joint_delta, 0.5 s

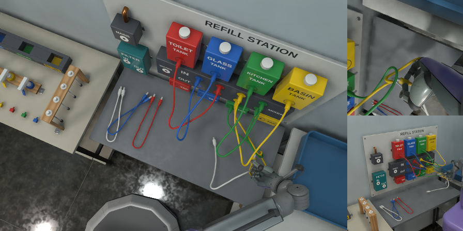R joints 55 79 227 37 -94 60, 556 -435 880, 49 84 -23, -4 -24 -97, 0, tips 15 37 105, 19 58 103, 7 33 70, -7 29 65, -17 31 57. Torso joints 667. Base. Camera 377 -174 2017, 25 6 -97, 23 -97 -1

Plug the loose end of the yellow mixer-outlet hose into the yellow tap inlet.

R501500501499498501500t506527477i506476479m500500500r500500499l501500501 B500500500
